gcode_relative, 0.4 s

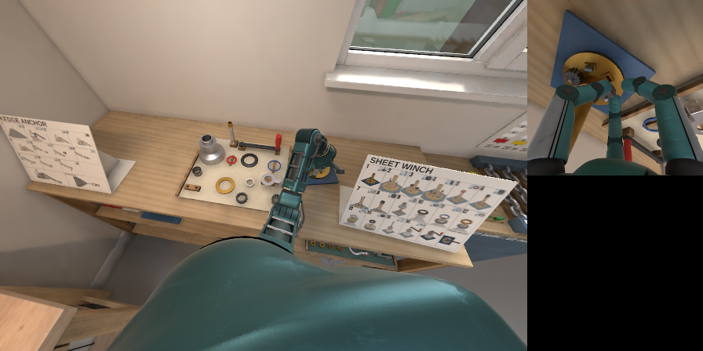R 450 -391 87, 13 -12 -98, 23 97 -9, 16, tips 0 -15 152, 16 9 152, -13 7 151. Base. Camera 97 -24 704, 53 -19 -83, -33 -94 0

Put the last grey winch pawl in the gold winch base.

G91 G1 X9.3 Y-8.2 Z-18.5 A0.0 B0.0 C0.0 S0.6
